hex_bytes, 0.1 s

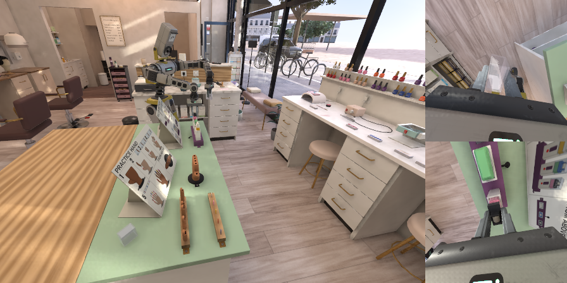R -133 531 1333, 0 100 -1, -98 0 -20, 23. L -25 515 1792, 0 100 0, -48 0 -88, 33. Base. Camera 696, 1 51 86, 100 -2 0

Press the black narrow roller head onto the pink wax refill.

8007FF82D800800800FFF800800800800800800FF8800800800
